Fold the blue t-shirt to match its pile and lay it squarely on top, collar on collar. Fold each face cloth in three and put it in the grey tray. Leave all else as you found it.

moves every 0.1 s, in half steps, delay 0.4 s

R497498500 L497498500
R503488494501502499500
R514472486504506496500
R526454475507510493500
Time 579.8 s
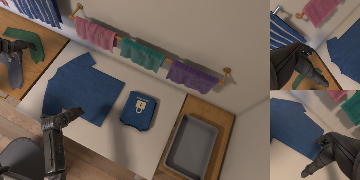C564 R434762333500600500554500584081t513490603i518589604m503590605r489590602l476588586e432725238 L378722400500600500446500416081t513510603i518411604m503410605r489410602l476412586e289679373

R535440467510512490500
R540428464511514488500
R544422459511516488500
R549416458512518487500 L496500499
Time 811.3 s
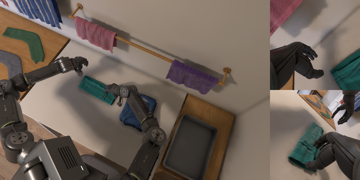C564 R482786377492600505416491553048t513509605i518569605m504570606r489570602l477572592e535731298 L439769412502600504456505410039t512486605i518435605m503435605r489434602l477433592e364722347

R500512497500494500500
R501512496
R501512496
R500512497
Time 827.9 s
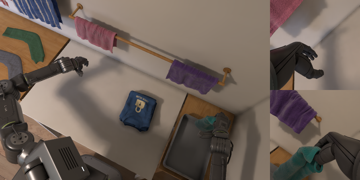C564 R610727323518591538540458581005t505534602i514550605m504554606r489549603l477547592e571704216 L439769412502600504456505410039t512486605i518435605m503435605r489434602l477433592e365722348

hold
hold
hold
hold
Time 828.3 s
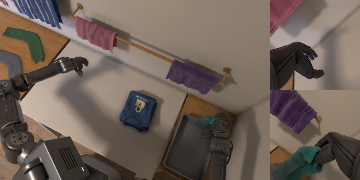C564 R610727323518591538541458581005t505534602i514550605m504554606r489549603l477547592e571704216 L439769412502600504456505410039t512486605i518435605m503435605r489434602l477433592e365722348

hold
hold
hold
hold
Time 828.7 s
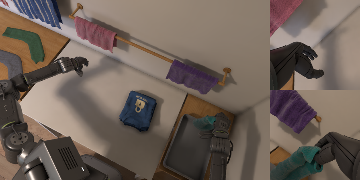C564 R610727323518591538541458581005t505534602i514550605m504554606r489549603l477547592e571704216 L439769412502600504456505410039t512486605i518435605m503435605r489434602l477433592e365722348

hold
hold
hold
hold
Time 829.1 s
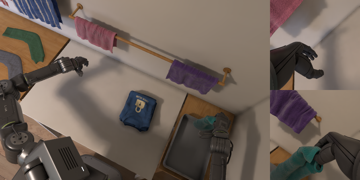C564 R610727323518591538541458581005t505534602i514550605m504554606r489549603l477547592e571704216 L439769412502600504456505410039t512486605i518435605m503435605r489434602l477433592e365722348

hold
hold
hold
hold
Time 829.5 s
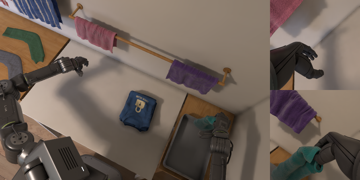C564 R610727323518591538541458581005t505534602i514550605m504554606r489549603l477547592e571704216 L439769412502600504456505410039t512486605i518435605m503435605r489434602l477433592e365722348

hold
R503514506
R507532513
R509544517
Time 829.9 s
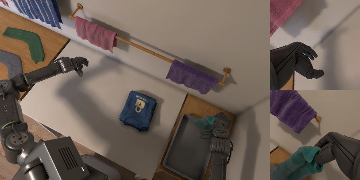C564 R610727323518591538541458581005t505534602i514550605m504554606r489549603l477547592e571704216 L439769412502600504456505410039t512486605i518435605m503435605r489434602l477433592e365722348

R507544515501500499500
R506542511
R503540508
R503536506
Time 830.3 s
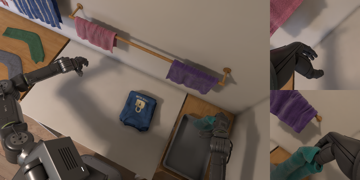C564 R611728324518591538541458581005t505534602i514550605m504554606r489549603l477547592e571705217 L439769412502600504456505410039t512486605i518435605m503435605r489434602l477433592e365722348

R503534503
R501530501
R499528499
R497524497
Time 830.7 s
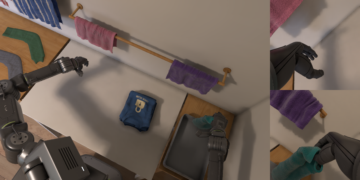C564 R612737327519590538540457581005t505534602i514550605m504554606r489549603l477547592e572707220 L439769412502600504456505410039t512486605i518435605m503435605r489434602l477433592e365722348

R496520493
R493518487499500499500
R490516482
R487514479
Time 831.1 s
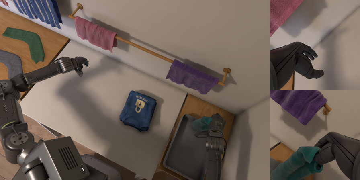C564 R613743328519591538540458581005t505534602i514550605m504554606r489549603l477547592e572708221 L439769412502600504456505410039t512486605i518435605m503435605r489434602l477433592e365722348

R487514476
R487516473
R485516475
R485518472
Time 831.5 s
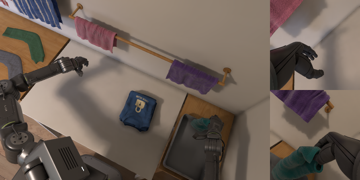C564 R612746327519591538540458581005t505534602i514550605m504554606r489549603l477547592e572709219 L439769412502600504456505410039t512486605i518435605m503435605r489434602l477433592e365722348

R485518472499500501500
R485518469
R482520466497500503500
R481520465
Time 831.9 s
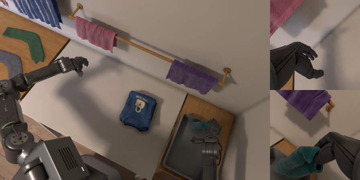C564 R610750322519591538540458581005t505534602i514550605m504554606r489549603l477547592e571707216 L439769412502600504456505410039t512486605i518435605m503435605r489434602l477433592e365722348

R481522465496500502500
R481522465496500502500
R481524465
R481524465497500503500
